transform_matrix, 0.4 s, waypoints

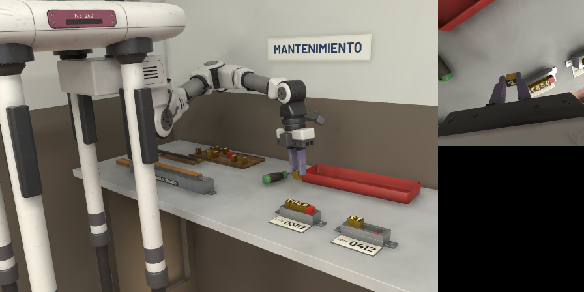R 539 -279 96, -2 -12 -99, -18 -98 12, 21. Base. Camera -375 -974 476, 64 72 -25, 74 -67 -5
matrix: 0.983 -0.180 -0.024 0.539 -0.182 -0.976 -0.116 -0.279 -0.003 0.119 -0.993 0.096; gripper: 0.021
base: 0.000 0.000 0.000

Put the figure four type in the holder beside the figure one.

matrix: 0.729 -0.675 -0.110 0.505 -0.684 -0.721 -0.110 -0.393 -0.005 0.155 -0.988 0.095; gripper: 0.000
